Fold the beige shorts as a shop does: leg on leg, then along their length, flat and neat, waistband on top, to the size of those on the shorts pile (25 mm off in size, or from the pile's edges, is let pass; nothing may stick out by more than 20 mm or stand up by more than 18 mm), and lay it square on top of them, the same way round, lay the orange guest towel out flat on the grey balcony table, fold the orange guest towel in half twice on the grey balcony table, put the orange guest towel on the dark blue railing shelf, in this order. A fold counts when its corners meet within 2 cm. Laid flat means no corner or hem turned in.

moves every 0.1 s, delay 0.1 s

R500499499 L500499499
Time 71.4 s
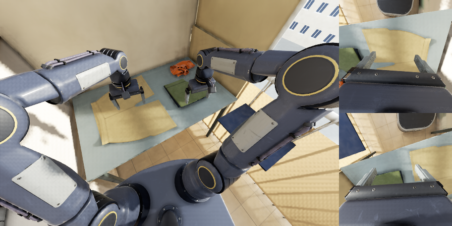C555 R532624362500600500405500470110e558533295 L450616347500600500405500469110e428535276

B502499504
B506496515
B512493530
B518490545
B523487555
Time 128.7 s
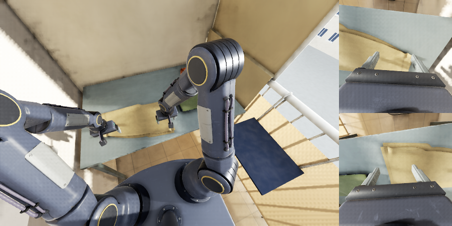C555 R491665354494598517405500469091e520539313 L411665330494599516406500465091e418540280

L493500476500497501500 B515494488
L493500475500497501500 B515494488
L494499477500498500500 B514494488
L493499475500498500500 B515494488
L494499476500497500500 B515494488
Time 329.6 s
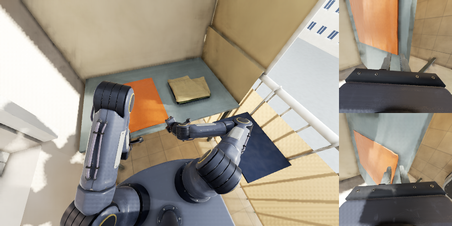C555 R492681360464570562546571447023e591645330 L431681340485569571514572432024e457566312

R499490500500499497510 L500490500498499499508
R499485501500498496500 L499484501498499499500
R500480504500497494518 L499480503497498499514
R499475506500496491500 L498476507496497499500
R498474509501495490500 L497474510496496499503e498469470
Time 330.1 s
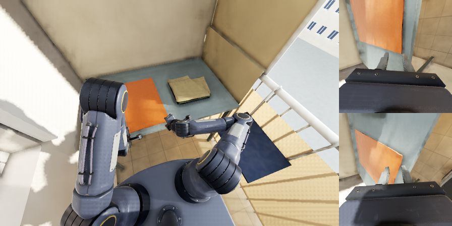C555 R492675361467572561552568448040e589638336 L431675341484572568517569430040e456556305

R497475512502493489500 L496475514496496499500e499474472
R497478514503491488504 L495477518496497499500e496480476
R496482514503491490500 L494482518496497499500
R496486514502493492500 L494487517497498499500
R498491510501495494500 L495492513498498500500
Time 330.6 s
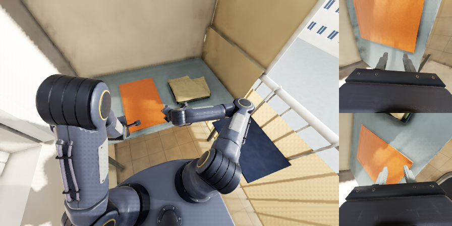C555 R491663368474576560571557459045e584620344 L429663349482577561522563426043e453544291

R499494507501496496500 L496494509499499500503
R500497503
L499498500
hold
hold
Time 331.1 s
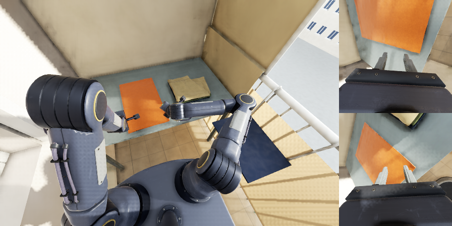C555 R491661372475577559577553464045e583615345 L428660354481579559524562425046e452543290

L500500499
hold
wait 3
R499500499501498498500
R497501498502494495500
R496501498503490492500
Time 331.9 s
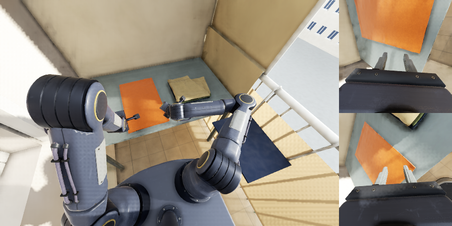C555 R490661372475577559578552465045e582615345 L428661354481579559524562425046e453543290

R496502498504486490500
R496503498505482487500e496488502
R495503497506479484500e493486504
R494504497507476482500e491480504
R495504498507474480500e489478504
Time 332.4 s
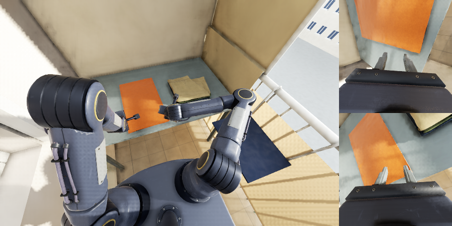C555 R488663371475577558595532499045e580609347 L428661354481579559524562425046e453543290

R496505499508471478500e490478503
R497503500509469477500e490474501
R498504500509469476500
R499502501509468476500
R501501502509469476500
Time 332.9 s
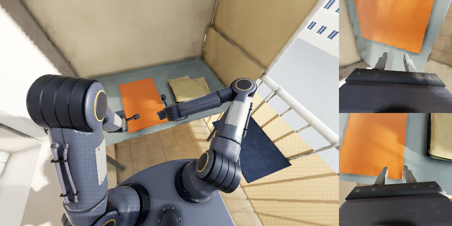C555 R486665371476579557587491549045e574595348 L428660354481579559524562425046e453543290

R502500503509469476500
R502499505509470477500
R503498506508472478500
R503497505508474479500
R503496505507476482500
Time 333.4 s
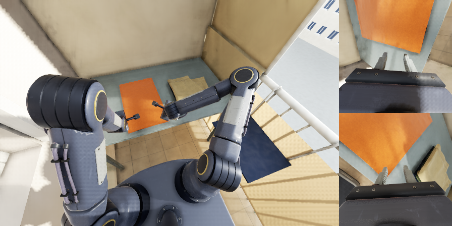C555 R488666374479580557529449581045e567580346 L428660354481579559524562425046e453543290

R504496505506478483500
R504495505506482485500
R502495504505485488500
R502496503504488490500
R502497502503492493500
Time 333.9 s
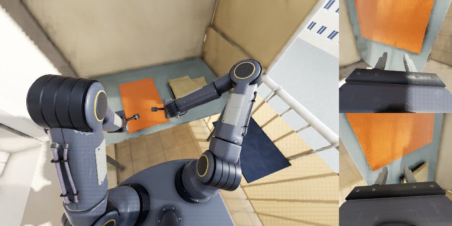C555 R490664377481579558484439578045e564571343 L428660354481579559524562425046e453543290

R501498501501495496500
hold
hold
R500500499 L499501500
R500502500 L499504501
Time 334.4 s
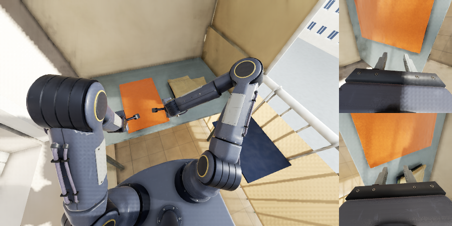C555 R490663378481579558476439575045e563569342 L428661354481579559524562425046e453543290

R499505500 L499507502
R499507500 L499508503
R499508501 L499511503
R499510501 L498514503
R499512501 L498515503
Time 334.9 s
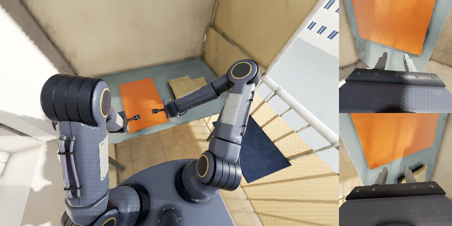C555 R490666379481579558476439575045e562572344 L427665356481579559524562425046e452546295

R499513500 L499515503
R499513500 L499514502
R499513500 L499514501
R499513500 L499515501
R500514499 L499516500
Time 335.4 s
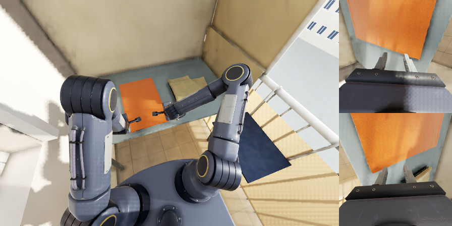C555 R489675380481579558476439575045e561578347 L426674357481579559524562425046e451553302

R500514499e501517507 L500515499e504514513
R500513499 L500514499
R500512499 L500512499
R499511499 L500511499
R499507499 L500507499
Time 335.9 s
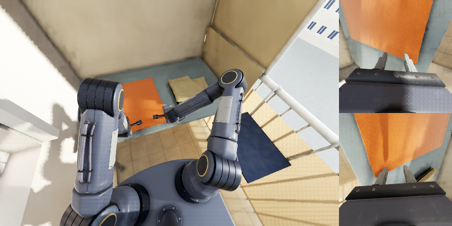C555 R489682380481579558476439575045e561586351 L426682358481579559524562425046e452560309

R500505498 L500505498
R501502498
R501501496 L500502496
R502501494 L501502494
R503501491 L502501491
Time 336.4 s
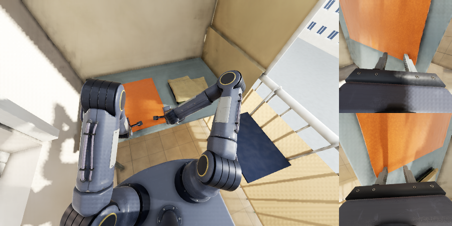C555 R489684379481579559476438575044e560588352 L426684357481578559524562425045e452562310

R504501488 L503501489
R504501487 L503502487
R504501486 L504501487
R504501486 L504501486
R505501486 L504502486
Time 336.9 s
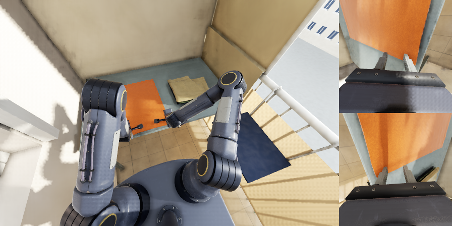C555 R491684373481579559476438575044e561588351 L428684352481578559524562425045e454561310

R505501486 L504502487
R504501486 L504501487
R504501486 L503501487
R503501488e503506501 L503502488e506502500
R503501490 L502502490e506502500
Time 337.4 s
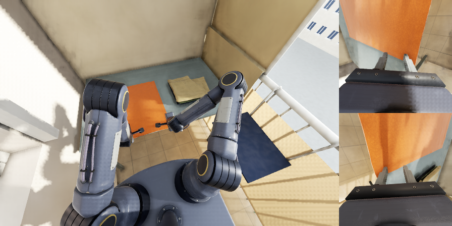C555 R493684367481579559476438575044e562589351 L430684347481578559524562425045e455561309

R502501492 L502501492
R502501494 L501501494
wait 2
R500501498 L500502498
hold
L500501498
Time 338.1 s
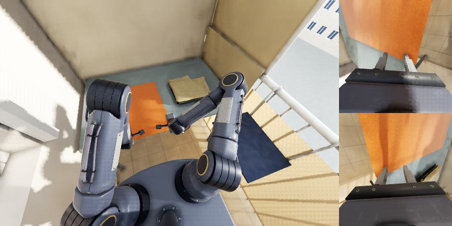C555 R494684364481579559476438575044e563590351 L431684344481578559524562425045e457561309

R500499497 L500499497
R500496496501500500500 L500497497
R501494496 L500494496501499500500
R502492495501500500500 L500492494
R503494491502500501500 L501494490502500501500
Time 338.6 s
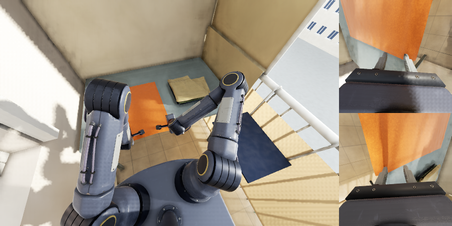C555 R495682363481578559476438575045e563589351 L431682342481578559524562426046e457560307

R504497487503500501500 L503497487503500501500
R505500484 L504500484
R506500483502500501500 L503501482502500501500
R505501485503500501500 L503502484503500501500e510511506
R503503488503500500500 L503503488503501501500e510512507
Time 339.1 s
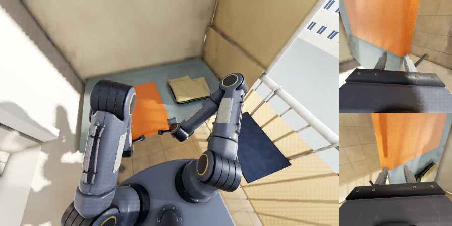C555 R497681356480575562477434572045e564591351 L433681335479575562523566428046e460561307

R502509492502500500500 L502508491502500500500e509517510
R501514494502500501500 L501514494502500500500e508523513
R501516495502500501500 L501516496502500501500e506526514
R500514497502500500500 L500515498502500501500e504523512
R499510501 L499510501e501515508
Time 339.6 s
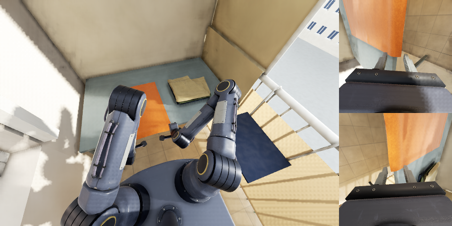C555 R498687353479573565478431569045e563602354 L434687332479573565522568431046e465571313

R498506506 L498506505e498507504
R497502510 L497503509e496501502
R496501511 L495502510e495499501
R496500509 L496500509
R497500506 L497500506
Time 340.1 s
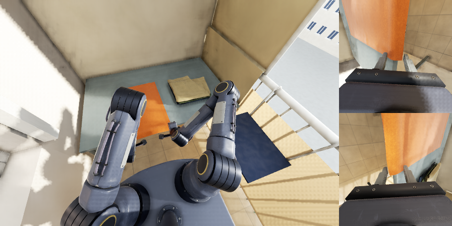C555 R497691357479572566478431569045e562604354 L432691335479572566522569431046e464575315

L499499503
hold
hold
hold
R500500498500500500515 L500500498500500500514
R500500497 L500501497
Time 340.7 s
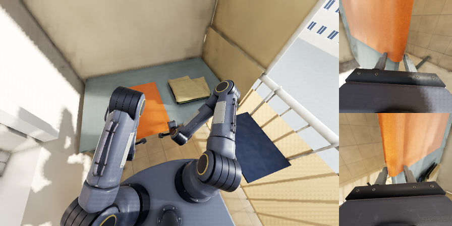C555 R497691358479572566478431569045e562603354 L432690337479572566522569431046e464574315

R500502498 L500503498
R500504500 L499504500
R499504502 L499504502
R498502504 L498502504
R497500505 L498501505
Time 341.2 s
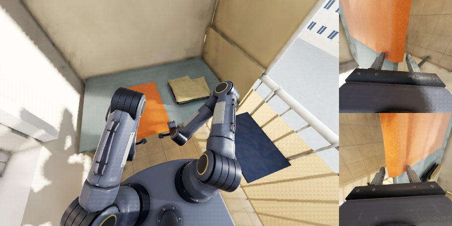C555 R497693359479572566478431569060e562604354 L432692338479572566522569431060e464576316

R497499505501500500488 L498500505501500500488
L498499502
R500498500500500500476 L499498499500500500476
R501496497 L500496496
R501494494500500500490 L502494494500500500490
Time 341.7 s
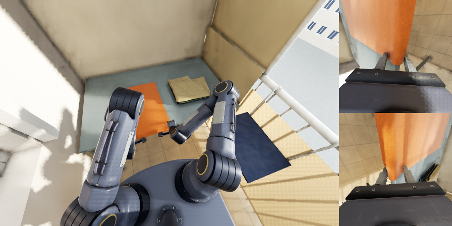C555 R496693360479572566478431569040e562604354 L431692339479572566522570431038e463576316

R502491493500500500490 L502493493500500500490
R502494494500500500490 L501493494500500500490
R501494494500500500490 L501494495500500500490
R501494495500500500490 L501494496500500500490e503495496
R501494497500500500491 L501494497500500499492e503495496
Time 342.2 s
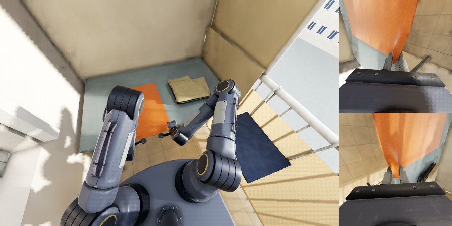C555 R497689358479572566478430569019e562602354 L432689337478572566522569431016e463573315

R500494498500500500494 L500495497500500499493e501496497
R499495498500500500494 L499496498e499497498
L499497499500500501495e499497499
R500498499 Le499499499
hold
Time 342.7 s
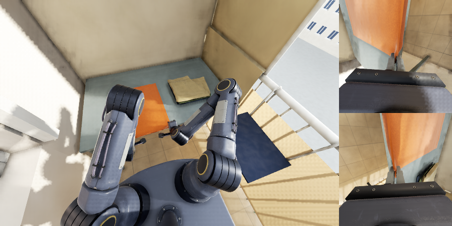C555 R497687357479572566478431569005e562600354 L432687336479572566522569431004e464571313

R500499499500500500490 L500499499
hold
hold
hold
R500496499 L500496499
R500492499500500499500 L500492499500500499500
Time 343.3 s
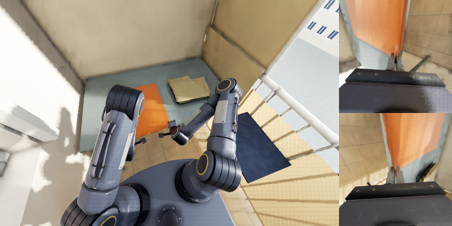C555 R497687357478572566478431569004e563599353 L432687336479572566522569431004e464570313

R500486499e503487497 L499487499
R499482498499500500500 L499482498
R499476498498500500500 L500476498499500500500
R499472499 L500472499498500499500e495466473
R500470499499500499500 L499470499498499499500e495464468
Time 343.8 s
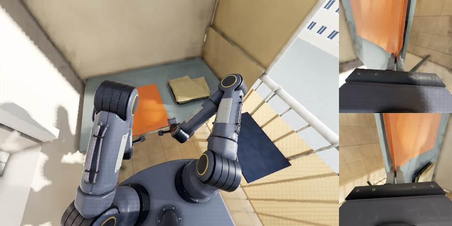C555 R497680357479573565478432570004e564590351 L432680336479573566522569431004e461560307

R500470499498500499500 L499470499498499500500e493466466
R500469499 L500470498498500500500e492468463
R500469498498500499500 L500469498498500499500e492471461
R500469498498500499500 L500469499498500499500e493473459
R499468499498500499500 L499468499e495477457
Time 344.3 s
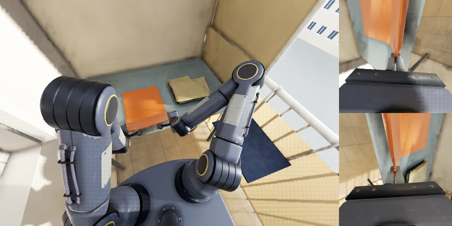C555 R497662357480575563477434572004e566570341 L432662336480576562523566428004e457542287

R500468499498500499500 L499468499498500500500
R500469499498500500500 L500470499
R500472500498500500500 L500472500498499499500
R500474501498500499500e504478469 L499474500497499499500
R499474504497500498500e503481472 L498474504497500499500
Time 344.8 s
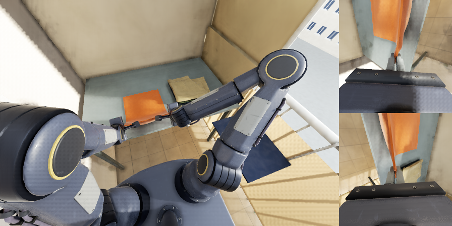C555 R497647357481578560477437574004e569551323 L432647336481577560524563426004e456532265

R497475508495500498500e502486478 L496475509496500499500
R494481516495500499500 L494481516495500499500
R492487522495500499500 L492487522495500499500
R492494526495500498500 L491494526495500498500
R491499526495500498500 L491499526495500498500
